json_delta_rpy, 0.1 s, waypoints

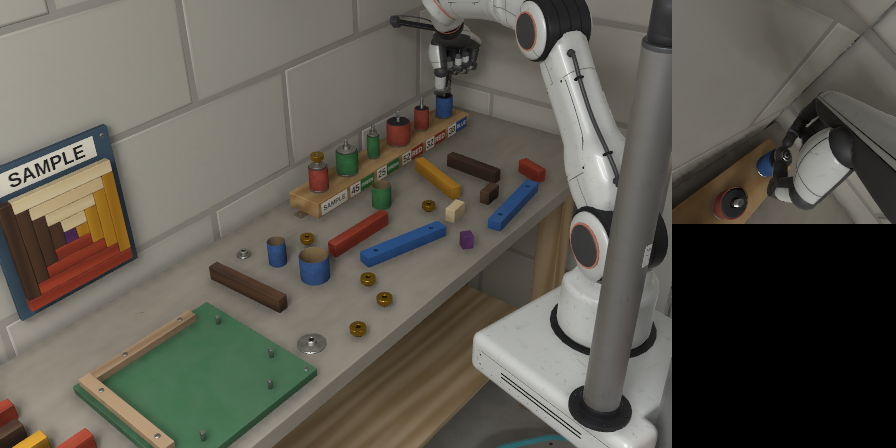R 775 -277 102, 0 1 -100, 61 -79 0, 14, tips 25 41 155, 25 88 157, 9 64 89, -14 60 80, -31 59 72. Base. Camera -517 894 832, 71 -46 -54, -57 -82 -5

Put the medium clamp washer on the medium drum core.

{"arm": {"position": {"x": 0.1, "y": -0.6, "z": -6.0}, "grip": 0.00, "thumb": {"thumb_x": 0.2, "thumb_y": 7.9, "thumb_z": -3.4}, "index": {"index_x": 1.3, "index_y": -8.2, "index_z": -3.6}, "middle": {"middle_x": 0.0, "middle_y": -0.3, "middle_z": 0.6}, "ring": {"ring_x": -0.5, "ring_y": 0.2, "ring_z": 0.0}, "little": {"little_x": 0.7, "little_y": -0.3, "little_z": 0.4}}, "base": {"forward": -0.1, "left": 0.5, "turn_left": 0.0}}
